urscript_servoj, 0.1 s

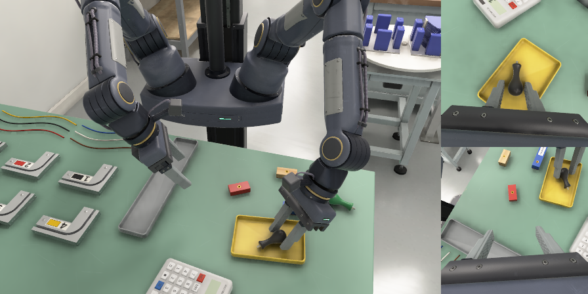R joints -24 51 -11 70 18 70 77, 526 27 112, -19 43 -88, 92 39 -1, 78. L joints 11 45 -7 79 24 44 89, 605 251 23, 29 -44 -85, -84 -54 0, 37. Torso joints 447. Camera 1052 233 658, -73 -16 -66, -18 98 -5
servoj([-0.4152, 0.8855, -0.1929, 1.2148, 0.3218, 1.2238, 1.3473]) # right
rq_move(75) # right
servoj([0.1952, 0.7838, -0.1235, 1.3810, 0.4169, 0.7698, 1.5447]) # left
rq_move(170) # left
set_torso([0.447])

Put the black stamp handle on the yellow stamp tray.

sync()
